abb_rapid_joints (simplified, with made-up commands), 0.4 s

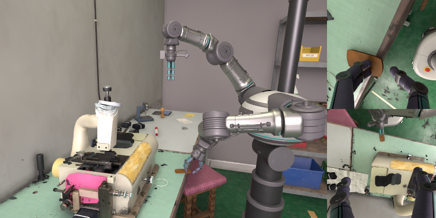R joints 145 -2 24 42 -12 -104 -72, 376 -106 393, 0 0 -100, 0 100 0, 83, tips 0 -50 96, 8 49 97, -8 49 97. L joints 82 -17 62 85 60 74 -61, 280 -99 5, 41 3 -91, -91 -7 -41, 25, tips 0 17 96, 8 -19 97, -8 -19 97. Torso joints 284. Camera 425 767 466, -3 -97 -22, -100 2 2
T_ROB_R: MoveAbsJ [144.9,-2.1,23.9,42.5,-12.3,-103.9,-72.0], v10, fine, tool0;
T_ROB_R: g_MoveTo 83.2;
T_ROB_R: Set_thumb [0.0,-49.8,96.1];
T_ROB_R: Set_index [7.6,49.0,96.9];
T_ROB_R: Set_middle [-7.6,49.0,96.9];
T_ROB_L: MoveAbsJ [82.1,-16.9,61.7,85.5,60.2,73.6,-61.4], v10, fine, tool0;
T_ROB_L: g_MoveTo 25.0;
T_ROB_L: Set_thumb [0.0,17.3,95.8];
T_ROB_L: Set_index [7.6,-19.1,97.5];
T_ROB_L: Set_middle [-7.6,-18.8,97.4];
Set_torso [283.8];

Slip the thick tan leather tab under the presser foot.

T_ROB_R: MoveAbsJ [144.7,-2.1,23.9,41.7,-12.3,-104.4,-72.1], v10, fine, tool0;
T_ROB_L: MoveAbsJ [82.4,-14.5,56.2,95.5,43.5,72.8,-60.4], v100, fine, tool0;
T_ROB_L: g_MoveTo 20.9;
T_ROB_L: Set_thumb [0.0,17.4,95.7];
T_ROB_L: Set_index [7.6,-13.1,96.5];
T_ROB_L: Set_middle [-7.6,-15.5,97.2];
Set_torso [282.6];
